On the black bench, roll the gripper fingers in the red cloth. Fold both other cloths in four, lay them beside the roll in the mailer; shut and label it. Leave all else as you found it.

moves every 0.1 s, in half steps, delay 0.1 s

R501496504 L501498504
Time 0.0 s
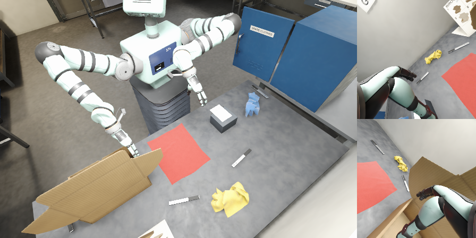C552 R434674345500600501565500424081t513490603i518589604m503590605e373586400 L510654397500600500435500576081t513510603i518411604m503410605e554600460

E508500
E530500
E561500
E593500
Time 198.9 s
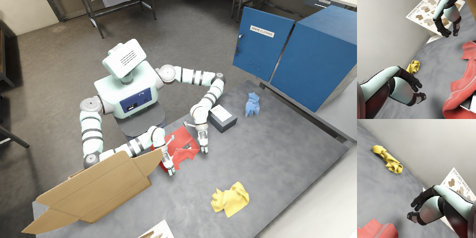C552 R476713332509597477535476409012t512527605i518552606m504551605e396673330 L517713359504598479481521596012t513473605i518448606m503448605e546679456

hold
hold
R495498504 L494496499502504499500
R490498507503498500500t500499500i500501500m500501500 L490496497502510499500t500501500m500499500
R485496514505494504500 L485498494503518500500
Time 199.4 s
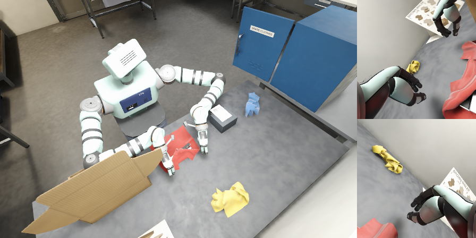C552 R475713332509597478535476409012t512527605i518552606m504551605e395673330 L516713359504598480484521596012t513473605i518448606m503448605e546678456

R480496520507494502500t500498500m500502500 L481498492504526499500t500502500i500499500
R477496520508494504500i500501500 L480498490504530499500
R477496520508492504500i500502500m500502500 L480496490504532499500i500498500m500499500
R479496521508492504500 L480496490504532499500t500501500
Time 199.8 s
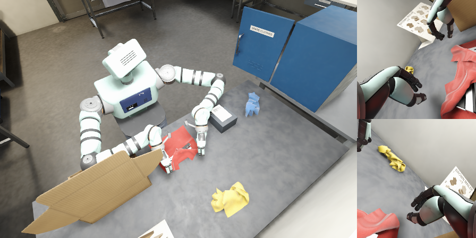C552 R471713336507598483540482410015t512525605i518553606m503553605e392672329 L512713357501598483504517598015t513475605i518447606m503447605e546678454

R477498523508494504500t501498500i500502500m500502500 L478498491506532501500t500501500m500498500
R477496523508494504500m500501500 L477498490507532500500
R479496521508492504500t500498500i500502500m500502500 L479498489506532498500t500502500i500499500
R479496521509492506500i500501500m500501500 L478498491504532499500
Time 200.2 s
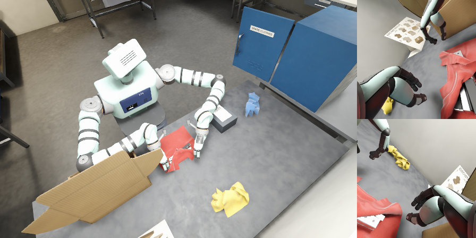C552 R467713341505599489545488412019t513524605i518555606m503555605e388671328 L508713355498599488528513595017t513475605i518446606m503445605e545678449

R477496523509494506500t500498500i500502500m500502500 L478500491504532499500t500502500i500498500m500499500
R477496523509492506500t500498500m500502500 L473500488504530499500
R477496523509492506500t500498500i500502500 L469502486504526499500t500502500i500498500m500498500
R477496523509492506500t500497500i500502500m500502500 L463504485503524498500t500501500
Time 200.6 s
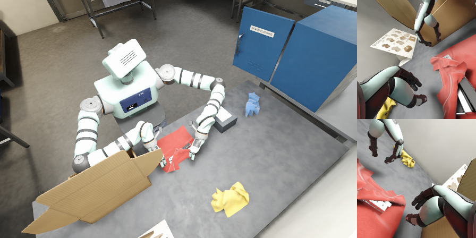C552 R462713345502600496550495414022t513522605i518557606m503557605e386670328 L504714352496600491547510588020t513477605i518444606m503445605e543679444

R477494523508492507500i500502500 L459504483502522496500t500502500i500498500m500498500
R475494524508492507500t500497500i500503500m500503500 L459504483502522499500
R477496523509492506500i500502500m500502500 L459504483502522499500t500502500m500498500
R477496523509492506500t500497500i500503500m500503500 L459506483502522496500
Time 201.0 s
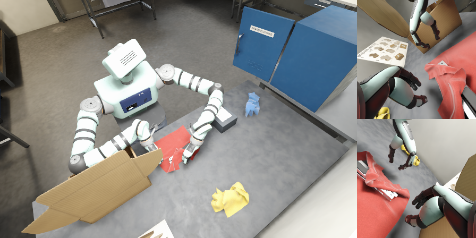C552 R457712351498600502556503417028t512519605i518560606m503559605e382668327 L495716348496600495564507576024t512479605i518442606m503442605e539681433

R477496523508492507500 L459506483502522496500t500502500i500498500m500498500
R477494523506492505500t500497500i500503500m500503500 L459504483502522499500
R478494524508492504500m500502500 L462504484502522499500
R480496523509492506500t500497500i500503500m500503500e489508499 L462504484500520497500m500499500
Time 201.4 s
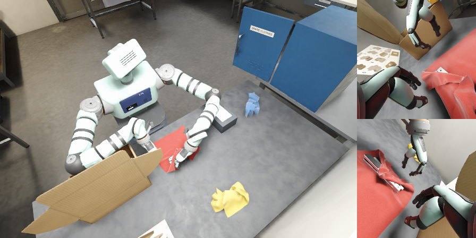C552 R452712356493599508561510422033t512517605i518563606m503562605e379667327 L486718344497600497576504564028t512481605i518440606m503440605e533682424

R480496520508492507500i500501500 L463504485500518497500t500501500i500499500
R484496515505494504500t500497500i500502500m500502500 L474504489502514499500
R489496511504496502500 L484500495502510499500
hold
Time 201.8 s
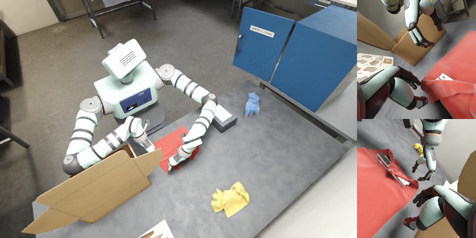C552 R448711359490599513565516426038t512514605i518565606m503565605e377667327 L479719341498600499584502554029t512481605i518440606m503440605e529683418

hold
L500498503
hold
hold
hold
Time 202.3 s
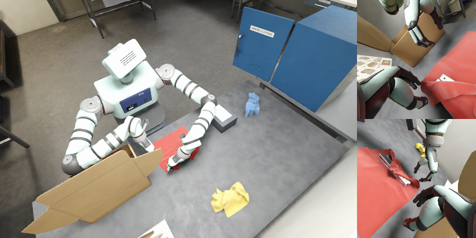C552 R448711360489599513565517426040t512513605i518565606m503565605e377667327 L479719341499600499585502553029t512482605i518439606m503440605e529683418

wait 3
L500500503m500499500
L498506504t501502500i500499500m500498500
L494512505
L491516502
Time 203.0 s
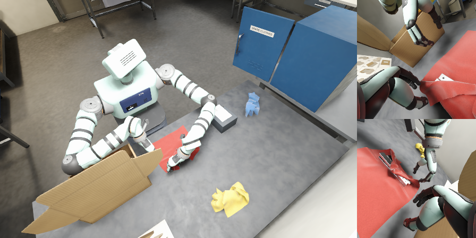C552 R448711360489599513565517426040t512513605i518565606m503565605e377667327 L479721341499600499585502553032t513483605i518439606m503438605e528684418

L494514502t500501500
L497510502
L498510501
L500508503
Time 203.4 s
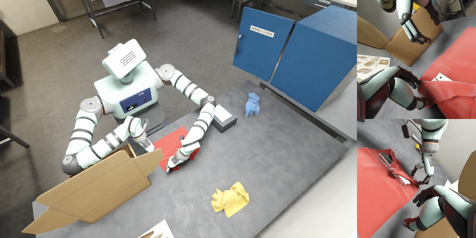C552 R448711360489599513565517426040t512513605i518565606m503565605e377667327 L478725341499600499585502553033t513483605i518438606m503438605e528686418

L500508503
L498508501
L498506501
L500506503
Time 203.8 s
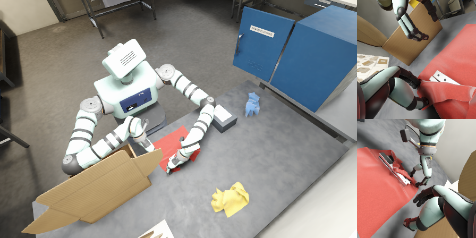C552 R448711360489599513565517426040t512513605i518565606m503565605e377667327 L478727341499600499585502553033t513483605i518438606m503438605e528688418

L500504503
L500502503
R500498503 Li500499499
hold
hold
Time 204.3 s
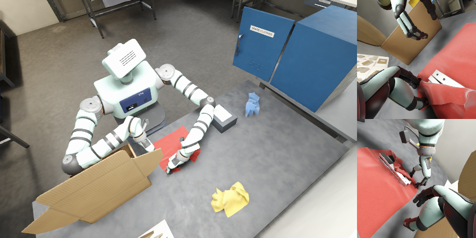C552 R448711360489599513565517426040t512513605i518565606m503565605e377667327 L478727341499600499585502553033t513483604i518438605m503438605e527688418

hold
Lt500499500i500502500m500502500
L498502501t500494499i500503500
Lt501487497i500507499m500504499
Lt502481495i499510498m500506498
Lt502483495i499510498m501506498
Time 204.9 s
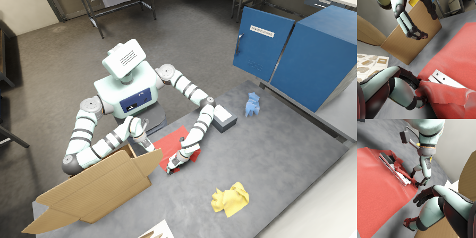C552 R448712360489599513565517426040t512513605i518565606m503565605e377667327 L478728341499600499585501553018t513473602i518444604m503442604e527688418

L497500502t501489498m501505499
Lt500498501i500502500m500503500
Lt499504503i500499501
Lt499506502i501498501m500500501
L498498501t499507502i501497502m500499501
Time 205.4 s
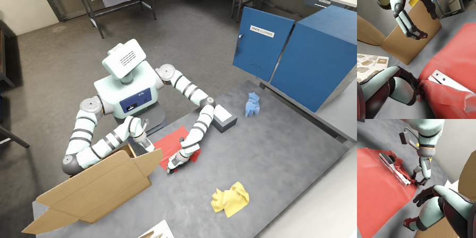C552 R448711360489599513565517426040t512513605i518565606m503565605e377667327 L477728341499600499585502553005t514466602i517450603m503447604e527688418

Lt499509502i501495502m500498501
Lt499510502i500494502m500497501
Lt499509502i500494502
Lt500508501i500494501
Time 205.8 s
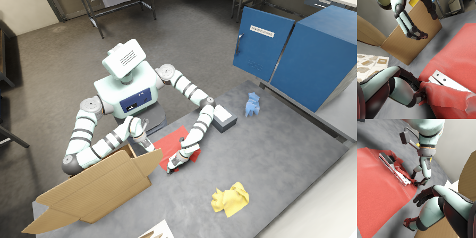C552 R448711360489599513565517426040t512513605i518565606m503565605e377667327 L477728341498600499585502553015t513473603i518447605m504444605e527688418

Lt500505501i500497501m500501500
Lt500504501i500497500m500501500
L498502501t500500501i500501500m500502500
Lt501492499i500505499
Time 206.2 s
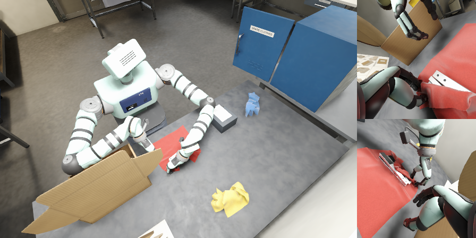C552 R448711360489599513565517426040t512513605i518565606m503565605e377667327 L477728341499600499585502553021t512477604i518444605m504445605e527688418

L498502501t502483495i500511497m500505498
Lt503476491i499515495m500507497
Lt502484494i499510497m500506498
L498498501t500495499i500504499m500503500
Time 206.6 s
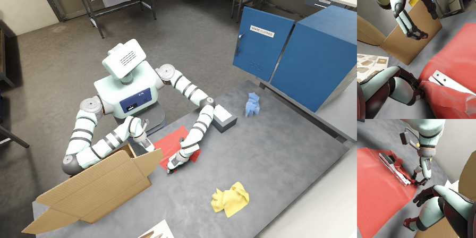C552 R448712360489599513565517426040t512513605i518565606m503565605e377667327 L477728340499600499585502553000t514464601i517453603m504451603e527688418

Lt500496499m500500501
Li500504499m500501500
Lt500499500i500503500m500500501
L498498501t500501501i500501501
Lt500503502i500500501m500499501
L498500501
Lt500502501
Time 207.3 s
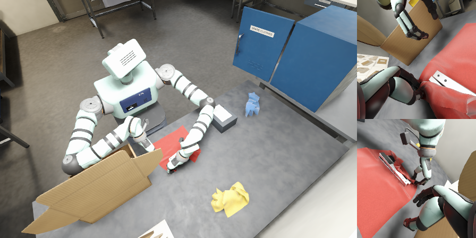C552 R448711360489599513565517426040t512513605i518565606m503565605e377667327 L477728340498600499585502553002t513466603i517454604m504451604e527688418

Lt499502501
Lt499500500i500500501m500501500
Lt500498500i500501500m500502500
Lt500498499
Lt500497499i500502499m500502500
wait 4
R498490501 L500498503
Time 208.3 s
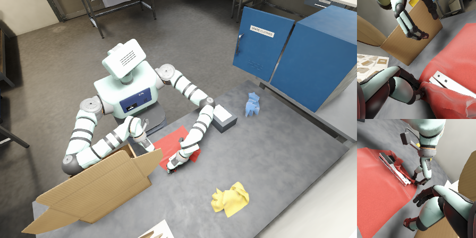C552 R448711360489599513565517426040t512513605i518565606m503565605e377667327 L477728340498600499585502553000t513466603i517454604m504453605e527688418

R496482501498498501500 L500496503
R492472503498496501500 L500492503
R490462503500494500500 L497486502
R487456503500494500500 L495484504
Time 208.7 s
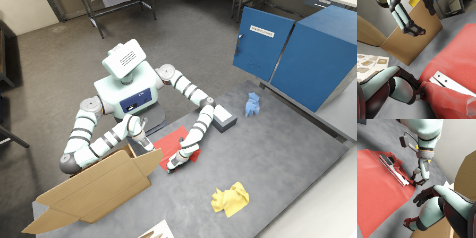C552 R446706360489599512567517428040t512513605i518565606m503565605e376662327 L477727340499600499585502553000t513466603i517454604m504453605e527688418

R485454504500494500500 L495484504
R487454503500492500500 L494484505496500498500
R484458499501492502500 L492484509495500496500
R481462495501490502500e474496502 L490484510494500495500
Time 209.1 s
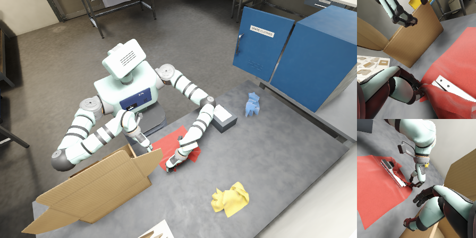C552 R443697360488599512571517431040t512513605i518565606m503565605e371656327 L475724341500600497585502553000t513466603i517454604m504453605e528686418

R478466491500486500500 L489484509492500493500
R477472490500482500500 L487484510492500493500
R476474488500482500500 L489486511494500495500
R477476487500482500500 L489488511494500495500
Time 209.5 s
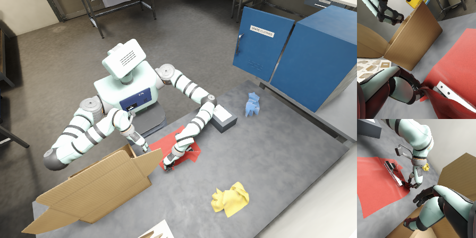C552 R438690357487599510579517441040t512513605i518565606m503565605e363656328 L473721343505599491585501553000t513466603i517454604m504453605e529684419

R479478489498482501500 L489488511491500494500
R481480492498484501500 L487490513491500494500
R485484494500486500500 L487494515491500494500
R489488496500492500500 L487496515491500494500
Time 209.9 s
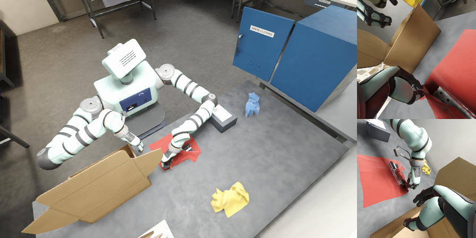C552 R434687354486599508586516451040t512513605i518565606m503565605e356657329 L470719345509598484585501553000t513466603i517454604m504453605e530684421

R493492498501498502500 L487496515494500495500
R497492500 L487498515494500495500
R497492500 L487498515491500494500e504496505
L487500515491500494500
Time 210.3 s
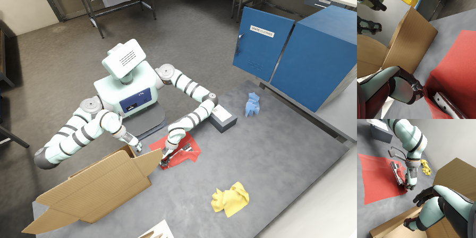C552 R433685353485598509586517452040t512513605i518565606m503565605e354657330 L468719348513597478585501553000t513466603i517454604m504453605e531683422

R497496502 L488500517492500493500
L488502517494502495500
L488502514492502496500
L488504514493500498500
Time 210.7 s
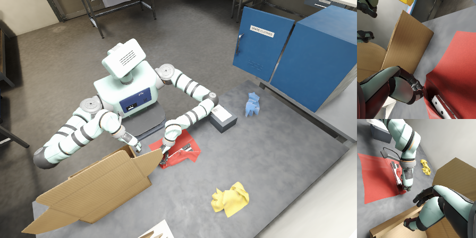C552 R432685353485598509586517452040t512513605i518565606m503565605e354657330 L465720350517594472585500553000t513466603i517454604m504453605e532684423

L489506516495500496500
R500496503 L489506516495500496500
L491506514495500496500
L491506514495500496500
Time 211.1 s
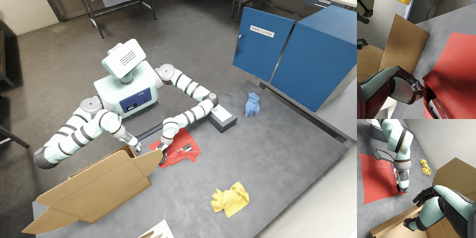C552 R432685353485598509586517452040t512513605i518565606m503565605e354657330 L463722353520593468585500553000t513466603i517454604m504453605e532686423

L490506513495500496500
L493504510496500498500
L496502508
L498500504499500498500
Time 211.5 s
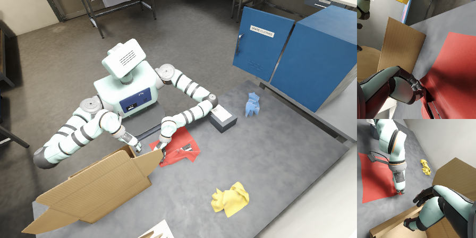C552 R432685353485598509586517452040t512513605i518565606m503565605e354657330 L462724355521592466585501553000t513466603i517454604m504453605e532688424

hold
hold
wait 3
R502496503
hold
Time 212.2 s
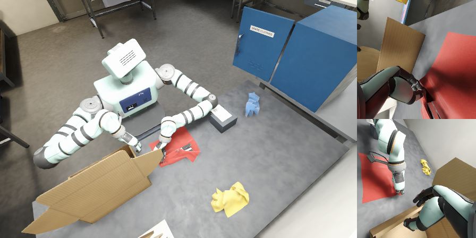C552 R433685353485598509586517452040t512513605i518565606m503565605e354657330 L462724355522591465585500553000t513466603i517454604m504453605e531688424

hold
hold
L498500504
L496502505
L496504505
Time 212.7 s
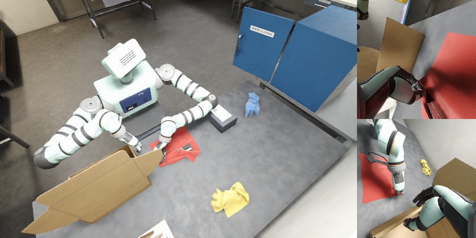C552 R433685353485598509586517452040t512513605i518565606m503565605e354657330 L461724355522591465585500553000t513466603i517454604m504453605e531688424

L498504504
L498504504
L496504505
hold
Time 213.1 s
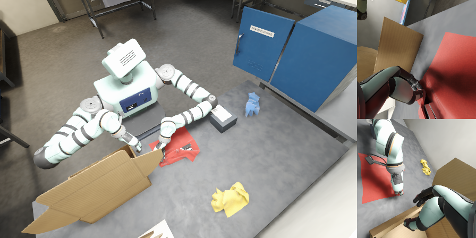C552 R433685353485598509586517452040t512513605i518565606m503565605e354657330 L461726355522591465585500553000t513466603i517454604m504453605e531689424

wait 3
Li500501500
Lt500501500i500499500m500498500
Lt500505501i500496501m500496500
Lt500507502i500495501
hold
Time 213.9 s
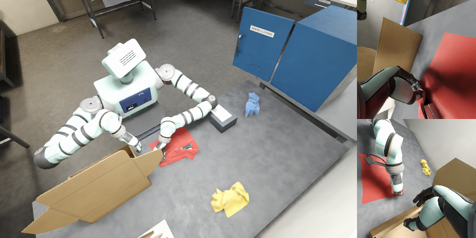C552 R433685353485598509586517452040t512513605i518565606m503565605e354657330 L461726356522591465585500553002t513467603i518453605m504451605e531690424

hold
Lt500505500i500496500m500496501
hold
hold
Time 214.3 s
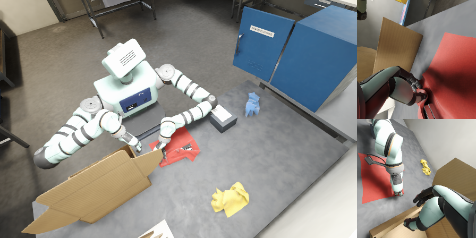C552 R433685353485598509586517452040t512513605i518565606m503565605e354657330 L461726356522591465585500553014t512474605i518448605m504447605e531690424

Lm500499500
Lt500503500i500496500m500497500
hold
hold
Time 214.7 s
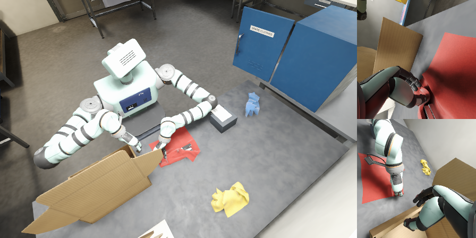C552 R433685353485598509586517452040t512513605i518565606m503565605e354657330 L461726356522591465585500553021t512477605i518444605m504444606e531690424

hold
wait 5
L500494503
L498492504
L498486507
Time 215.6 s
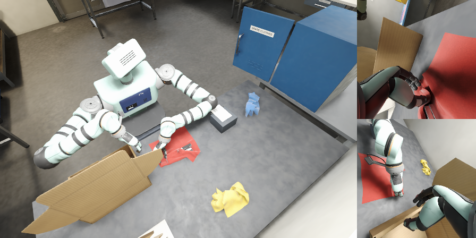C552 R433685353485598509586517452040t512513605i518565606m503565605e354657330 L461725356522591465585500553023t512478605i518442605m504443606e531689424

L494480509
L496478511
L497478510
L503474508505500504500
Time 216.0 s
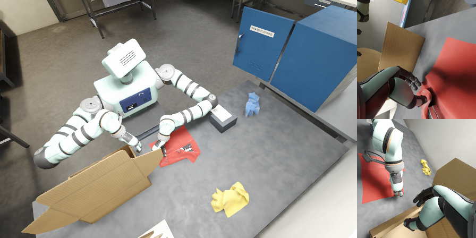C552 R433685353485598509586517452040t512513605i518565606m503565605e354657330 L460722357522591465585500553023t512478605i518442605m504443606e532687423

L510470507510500507500
L515470506512500509500
L519470505512500509500
L528474504513500507500
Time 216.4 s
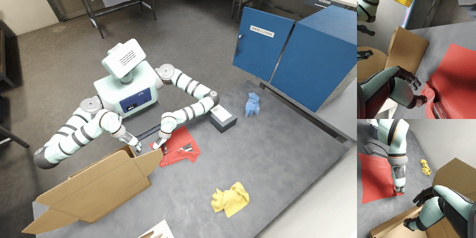C552 R433685353485598509586517452040t512513605i518565606m503565605e354657330 L462716358517594472585501553023t512478605i518442605m504443606e534681425

L532478503513500507500t500501500m500499500
L547486502512500509500
L560494502510500507500t500502500i500499500
L564496501509500506500m500499500
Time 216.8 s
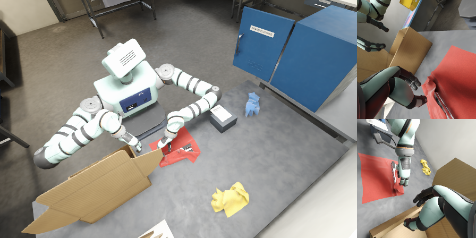C552 R433685353485598509586517452040t512513605i518565606m503565605e354657330 L471713359511598481585501553024t512479605i518442605m504442606e538677431

L566498500509500506500m500499500
L564500499509500508500i500499500
L564500499509500508500t501501500i500499500m500499500
L566500500509500506500
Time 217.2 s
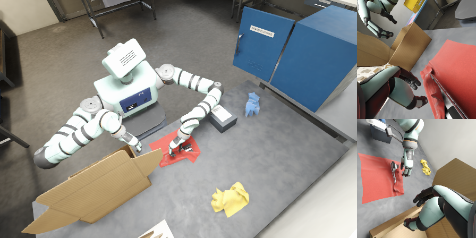C552 R433685353485598509586517452040t512513605i518565606m503565605e354657330 L486713359505599488585502553027t512480605i518441605m503441606e541678437

L564498501509500506500t500501500i500499500m500499500
L563498500509500506500t500501500
L563500500509500506500t500501500i500499500m500499500
L551508501508500504500
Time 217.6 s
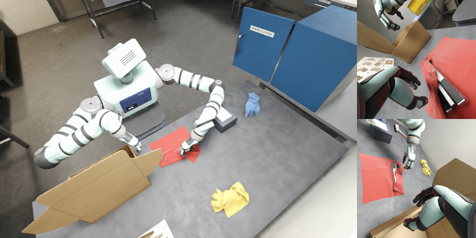C552 R433685354485598509586517452040t512513605i518565606m503565605e354657330 L500714359500600495585502553028t513481605i518440605m503440606e542678440

L535514503504500502500
L518514504
L505510504
L500506503
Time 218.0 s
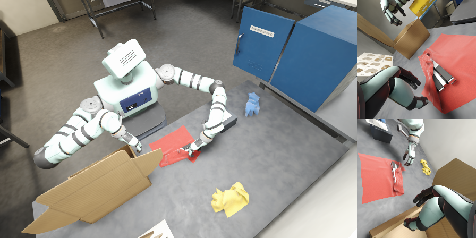C552 R433685353485598509586517452040t512513605i518565606m503565605e354657330 L507717359498600498585502553029t513482605i518440605m503440606e542679441

hold
hold
hold
L498500501501494502500
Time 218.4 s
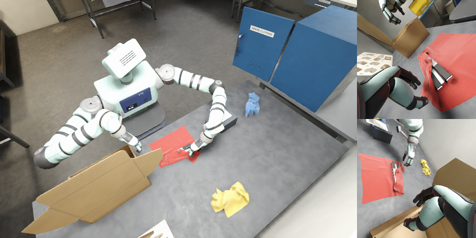C552 R433685353485598509586517452040t512513605i518565606m503565605e354657330 L507718359499600498585502553029t513482605i518440605m503440606e542679441

L500502500501488502500t500501500i500499500m500499500
L499508498500480500500
L498514497500474497500t500502500
L498516497500470497500i500499500
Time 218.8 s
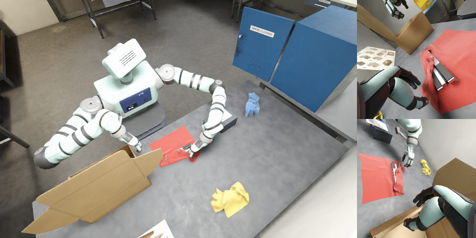C552 R433685354485598509586517452040t512513605i518565606m503565605e354657330 L507720358499600499577501564031t513482605i518439605m503439606e543680443

L499516498500468500500
L497514500500478500500
L497510500500490500500
L498510501500496500500
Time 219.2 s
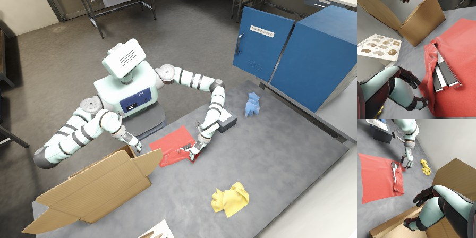C552 R433685354485598509586517452040t512513605i518565606m503565605e354657330 L507724358499600499565501576032t513483605i518438605m503439606e543681444

L500510503
L498508501
L498506501
L500508503
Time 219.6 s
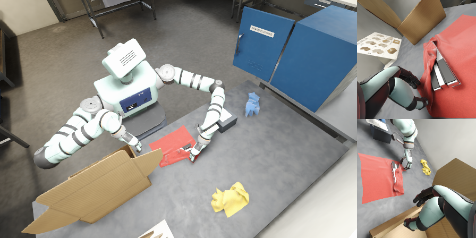C552 R433685353485598509586517452040t512513605i518565606m503565605e354657330 L507726357499600499564501577032t513483605i518438605m503439606e543682445

L500508503
L498504501
L498502501m500499500
hold
